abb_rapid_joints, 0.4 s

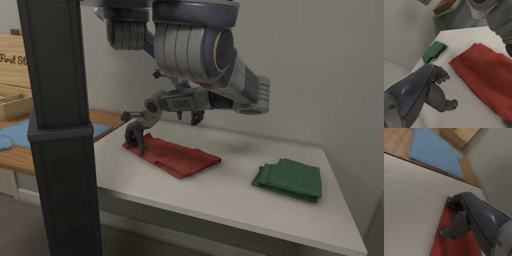R joints -31 64 -104 82 50 -38 24, 117 266 21, 0 1 -100, -27 96 1, 60, tips 15 9 124, 21 85 126, 4 85 126, -12 85 122, -28 87 109. L joints 85 100 -124 113 133 -36 -80, 325 268 112, 0 0 -100, -32 95 0, 60, tips 15 -10 124, 21 -84 125, 4 -85 125, -12 -85 122, -28 -87 109. Torso joints 590. Base. Camera -119 -584 462, 45 81 -37, 89 -46 7
T_ROB_R: MoveAbsJ [-31.2,64.0,-104.3,82.1,50.0,-37.9,23.7], vmax, fine, tool0;
T_ROB_R: g_MoveTo 60.3;
T_ROB_R: Set_thumb [14.8,9.4,124.4];
T_ROB_R: Set_index [20.9,84.6,125.5];
T_ROB_R: Set_middle [4.0,84.8,125.5];
T_ROB_R: Set_ring [-12.3,84.8,122.0];
T_ROB_R: Set_little [-27.9,87.2,109.0];
T_ROB_L: MoveAbsJ [85.1,100.1,-124.5,112.8,133.0,-35.9,-79.7], vmax, fine, tool0;
T_ROB_L: g_MoveTo 59.9;
T_ROB_L: Set_thumb [14.8,-9.5,124.1];
T_ROB_L: Set_index [20.9,-84.0,125.3];
T_ROB_L: Set_middle [4.1,-84.8,125.0];
T_ROB_L: Set_ring [-12.3,-85.1,121.8];
T_ROB_L: Set_little [-27.8,-87.2,109.4];
Set_torso [589.6];
Set_base [0.0,0.0,0.0];

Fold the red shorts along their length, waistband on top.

T_ROB_R: MoveAbsJ [-26.1,66.7,-105.1,89.4,50.6,-40.3,24.8], vmax, fine, tool0;
T_ROB_R: g_MoveTo 59.9;
T_ROB_R: Set_thumb [15.4,8.9,124.4];
T_ROB_R: Set_index [21.2,84.3,125.6];
T_ROB_R: Set_middle [3.9,84.7,125.1];
T_ROB_R: Set_ring [-12.3,85.0,122.0];
T_ROB_R: Set_little [-27.8,87.2,109.0];
T_ROB_L: MoveAbsJ [85.1,100.4,-124.3,113.0,133.1,-35.9,-79.5], vmax, fine, tool0;
T_ROB_L: Set_thumb [14.8,-9.6,124.2];
T_ROB_L: Set_index [20.9,-83.9,125.2];
T_ROB_L: Set_middle [4.0,-84.8,125.0];
T_ROB_L: Set_ring [-12.5,-84.7,121.6];
T_ROB_L: Set_little [-28.0,-86.7,109.4];
Set_torso [588.5];
Set_base [-0.2,-0.1,0.0];
